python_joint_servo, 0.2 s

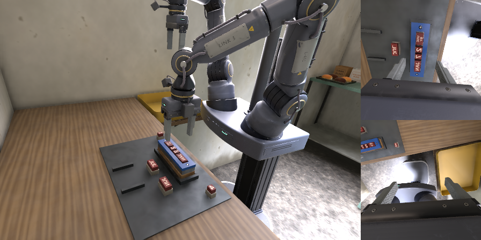R joints -31 5 1 92 -17 93 33, 351 -134 1203, 0 0 -100, 0 -100 0, 110. L joints -1 28 13 103 -31 58 -53, 449 167 981, 1 0 -100, -99 -11 -1, 70. Torso joints 536. Camera 690 661 1295, -40 -81 -43, -91 41 7
right.servo_j([-0.541, 0.093, 0.018, 1.611, -0.297, 1.628, 0.569])
right.gripper.move(0.110)
left.servo_j([-0.014, 0.483, 0.223, 1.800, -0.534, 1.011, -0.927])
left.gripper.move(0.070)
torso.move(0.536)

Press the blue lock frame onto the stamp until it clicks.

left.servo_j([-0.022, 0.381, 0.246, 1.839, -0.494, 1.078, -0.939])
